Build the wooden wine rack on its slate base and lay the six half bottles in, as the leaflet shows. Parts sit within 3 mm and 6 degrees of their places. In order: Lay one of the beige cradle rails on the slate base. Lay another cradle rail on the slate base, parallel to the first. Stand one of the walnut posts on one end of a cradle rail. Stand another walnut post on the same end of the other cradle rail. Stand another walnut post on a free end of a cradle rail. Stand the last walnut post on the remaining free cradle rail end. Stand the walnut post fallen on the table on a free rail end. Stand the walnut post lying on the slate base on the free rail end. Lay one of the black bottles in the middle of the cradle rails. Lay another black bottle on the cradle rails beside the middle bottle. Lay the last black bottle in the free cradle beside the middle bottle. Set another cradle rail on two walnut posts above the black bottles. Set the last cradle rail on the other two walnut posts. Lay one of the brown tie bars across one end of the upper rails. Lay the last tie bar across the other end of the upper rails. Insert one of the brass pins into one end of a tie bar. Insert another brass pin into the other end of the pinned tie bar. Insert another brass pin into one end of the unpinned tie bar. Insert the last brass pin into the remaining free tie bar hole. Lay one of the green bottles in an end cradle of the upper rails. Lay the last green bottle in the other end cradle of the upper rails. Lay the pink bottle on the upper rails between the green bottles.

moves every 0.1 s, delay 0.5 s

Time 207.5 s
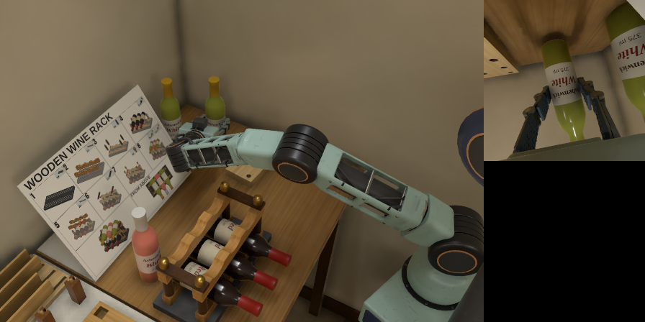C545 R483738528524539589403500526057e532670422

R500497499
hold
hold
R500493498501500502500
R499488494501501504500
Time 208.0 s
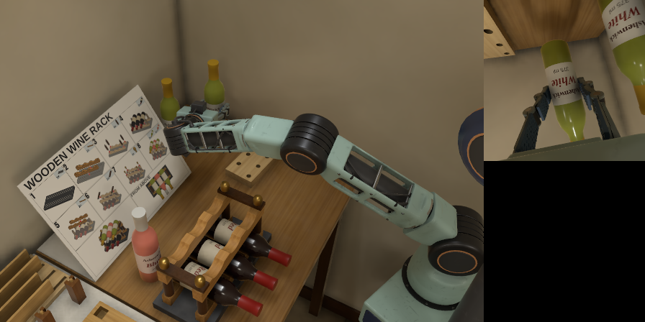C545 R483729528524539589403500526057e534665422

R497483484500502508500
R494483473499503513500
R492484463499504518500
R492488456499506521500
R496490455498507523500
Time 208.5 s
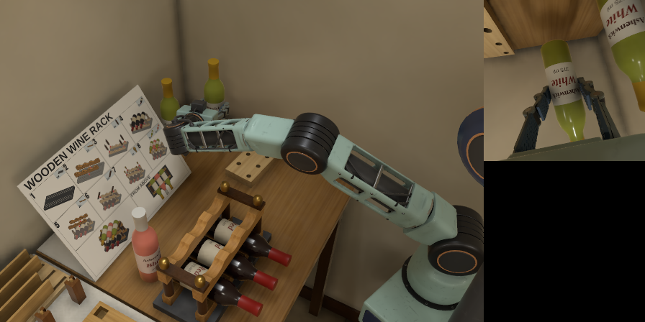C545 R482726526523540589404495527057e535664421

R501491457497508523500
R505491458496509523500
R506492458495510524500
R508492460495510523500
R510493461494511523500
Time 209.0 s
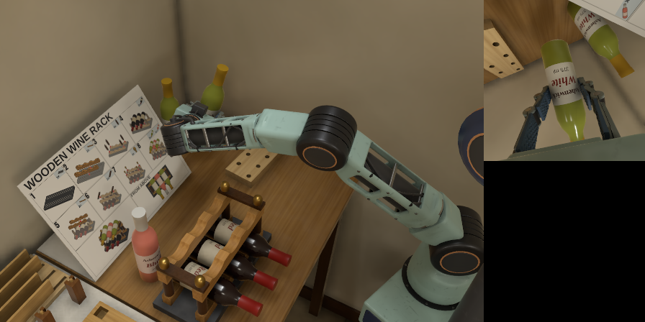C545 R479720507515549586413465535057e541651410

R510493460494512523500
R511492461493513522500
R511492461492513521500
R512493461492513520500
R512493460492514520500
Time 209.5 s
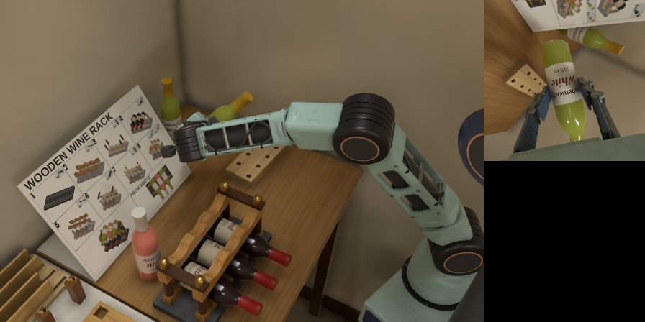C545 R483716485505562578444437553057e555637401

R512493459492515519500
R512495458491515519500
R513497456491515518500
R514499455490515516500
R514504455490515515500
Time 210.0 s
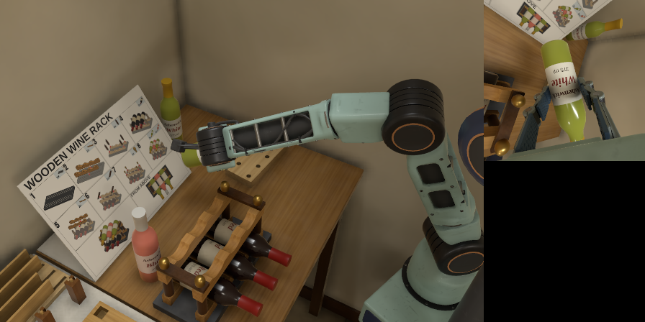C545 R490712461495574567492432573057e571627397

R512511462492513512500
R509516471494510509500
R504515483495506506500
R502511492497504503500
R501505498
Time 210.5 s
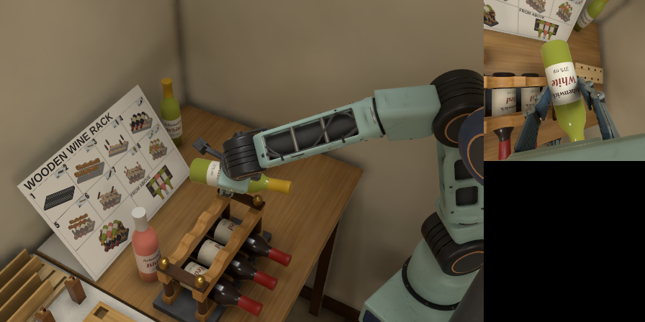C545 R497712440488581557531448580057e586621395

hold
hold
R500498500
hold
R500500500500500501500
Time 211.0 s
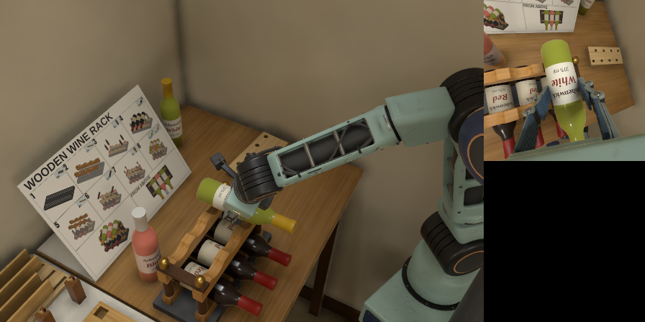C545 R499720431486584552545458579057e588621394

R500501500
R499501500
R499502499
R500504499
R501506499
R500507499
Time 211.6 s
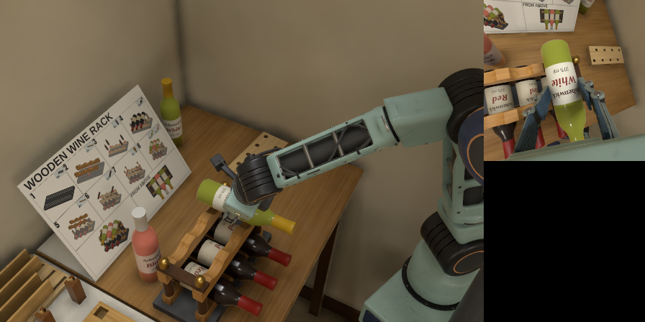C545 R499721431486584552545459579057e587621394

R500507499
R500506500
R501504500
R501502500
R500501499
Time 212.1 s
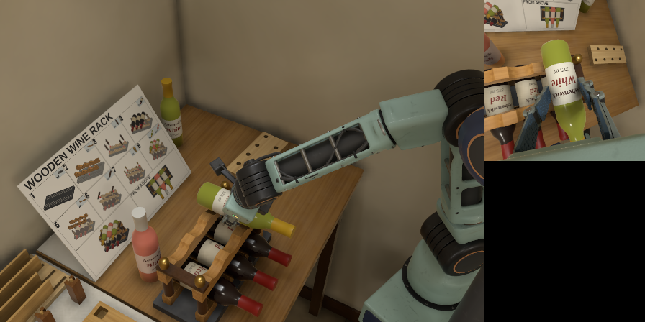C545 R499724431486584552545459579057e585622394

hold
hold
R500498500
hold
hold
